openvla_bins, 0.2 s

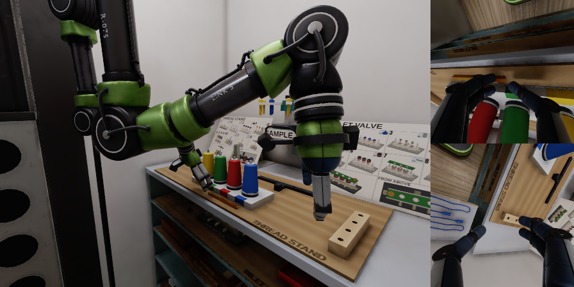R 175 87 343, 26 79 55, 26 -61 75, 55, tips 0 -37 145, 12 36 146, -12 36 147. L -38 154 727, 44 89 12, -36 6 93, 20, tips 0 19 144, 12 -18 146, -12 -18 146. Base. Camera 327, -1 -98 -18

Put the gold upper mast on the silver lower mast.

128 128 128 128 128 128 113 128 128 128 128 128 128 128 128 128 131 134 129 128 128 128 35 128 130 129 128 126 128 128 127 128 128 128 128
